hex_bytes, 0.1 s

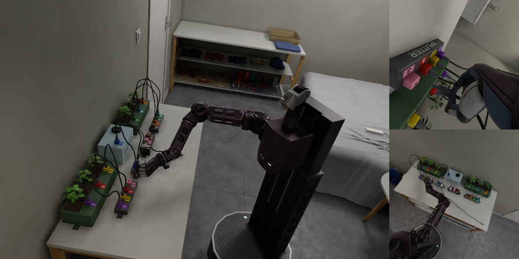R -167 953 996, -97 22 2, -2 0 -100, 0, tips 15 29 90, 16 43 91, 5 37 53, -9 36 47, -18 35 43. Base. Camera 1075, 7 57 82, 99 -12 0

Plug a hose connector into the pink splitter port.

8277FD86D800800800FF8800800800800800800800800800800800800800800800800800800
